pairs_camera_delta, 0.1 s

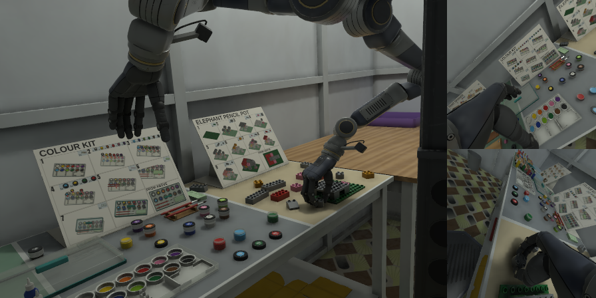R 298 160 1059, 9 97 21, -93 15 -33, 24, tips 16 30 123, 24 68 125, 6 69 125, -10 40 63, -21 39 57. L -140 -29 637, 9 97 21, 65 10 -75, 96, tips 15 12 123, 21 -106 124, 4 -106 125, -13 -107 122, -28 -104 102. Base. Camera 422, -9 -97 -21

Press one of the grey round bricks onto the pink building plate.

R: position x=+0 y=-1 z=+0 grip=-15 thumb thumb_x=+3 thumb_y=+33 thumb_z=-14 index index_x=-2 index_y=-18 index_z=-6 middle middle_x=+0 middle_y=-19 middle_z=-8 ring ring_x=+0 ring_y=+0 ring_z=-2 little little_x=+1 little_y=+1 little_z=-2 | L: position x=+0 y=+0 z=+0 thumb thumb_x=+0 thumb_y=+0 thumb_z=+0 | base forward=+0 left=+0 turn_left=+0.0
